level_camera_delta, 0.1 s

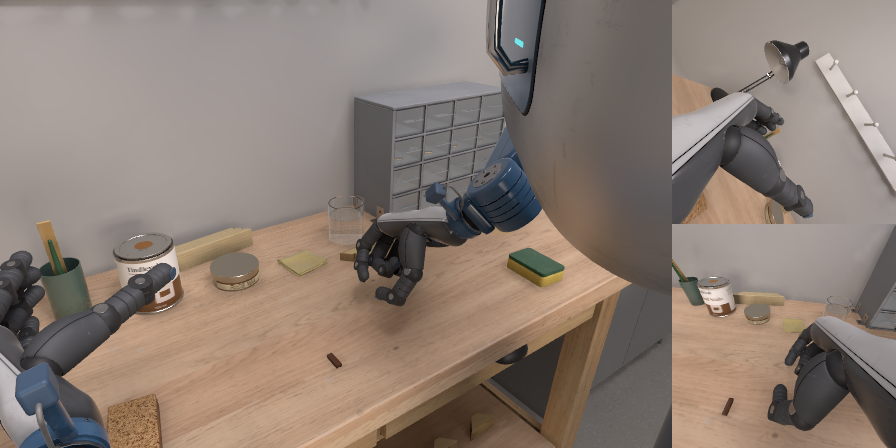R 51 452 662, -48 85 -21, -42 -1 91, 23, tips 23 35 155, 24 98 157, 9 62 106, -14 57 94, -30 55 85. L -276 267 431, 11 -15 98, 99 0 -11, 136, tips 21 15 175, 30 -148 177, 6 -149 178, -18 -150 173, -40 -147 146. Camera 526, -1 44 90, 100 2 0

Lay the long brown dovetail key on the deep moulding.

R487509450499488499501t500501500i500500500m500500500r500501500l500500500 L500500500500500500500
